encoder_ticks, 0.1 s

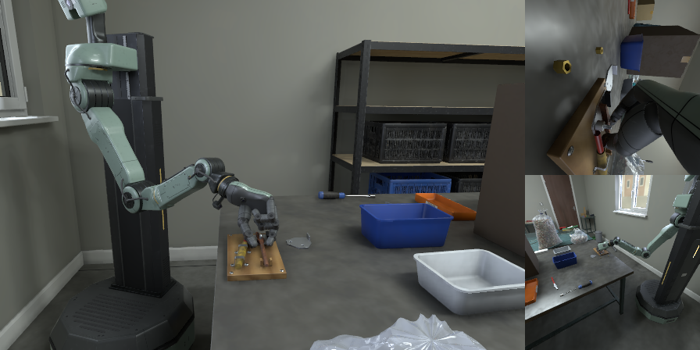R joints -73 29 90 -8 -55 -55, 347 711 31, 73 33 -60, -36 93 7, 9, tips 19 36 149, 21 75 150, 8 52 90, -13 48 79. Torso joints 415. Base. Camera 1058 904 361, -94 -26 -22, -26 96 1
1212,2377,3075,1956,1417,1426,9,19,36,149,21,75,150,8,52,90,-13,48,79,415,0,0,2048

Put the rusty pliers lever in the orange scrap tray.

1212,2377,3075,1957,1418,1426,7,19,39,149,21,75,151,8,52,89,-13,48,80,415,0,0,2048
